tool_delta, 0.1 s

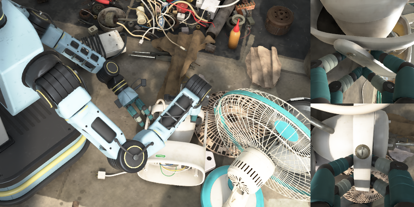R 164 1458 940, -5 97 24, 8 -23 97, 0, tips 18 -7 127, 19 6 128, -19 7 128, -19 -7 128. L 24 1538 952, 63 42 -66, 7 -87 -49, 33, tips 19 21 129, 19 -29 130, -19 -5 130, -19 5 130. Camera 1629, 3 83 55, 100 -4 0

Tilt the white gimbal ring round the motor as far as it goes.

R500497498500499499501t500508496i499482490m499488494r500521487 L502501496499501502485t499478491i500542480m500536472r500464472
